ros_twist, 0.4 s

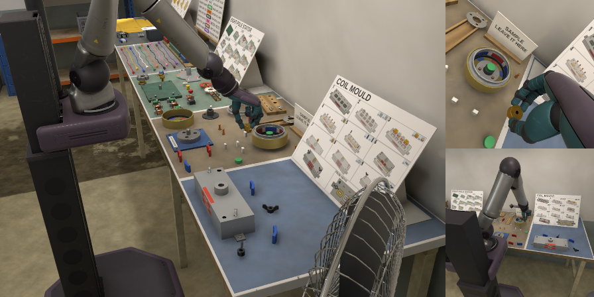R 501 -142 126, 0 -1 -100, 100 0 0, 16, tips 15 32 124, 24 64 125, 6 62 125, -10 43 56, -22 42 51. Base. Camera 46 -1335 706, 26 85 -46, 95 -32 -4

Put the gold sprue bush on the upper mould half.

twist: {linear: {x: -0.157, y: -0.225, z: 0.001}, angular: {x: 0.00, y: 0.00, z: 0.00}}
gripper: {position: 0.001}
thumb: {thumb_x: 0.000, thumb_y: 0.000, thumb_z: 0.000}
index: {index_x: 0.000, index_y: 0.000, index_z: 0.000}
middle: {middle_x: 0.000, middle_y: 0.000, middle_z: 0.000}
ring: {ring_x: 0.000, ring_y: 0.000, ring_z: 0.000}
little: {little_x: 0.000, little_y: 0.000, little_z: 0.000}
cmd_vel: {linear: {x: 0.000, y: 0.000}, angular: {z: 0.000}}
